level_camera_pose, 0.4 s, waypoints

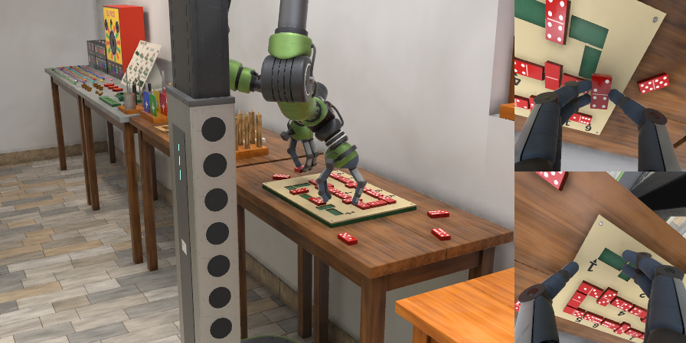R 217 584 1690, 0 100 0, -90 0 44, 63, tips 0 -40 145, 12 39 147, -12 39 147. L 135 581 1999, 7 100 1, -64 4 77, 23, tips 0 20 145, 12 -20 146, -12 -20 146. Base. Camera 1452, -1 29 96, 100 2 0
R554646673500600500410500544063t500500500i500500500m500500500 L534645750507600501436504577023t500500500i500500500m500500500 B500500500

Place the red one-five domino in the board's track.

R554647649500600500438500579063i500501500 L534645729513599496402514512008t500492498i500507498m500507498
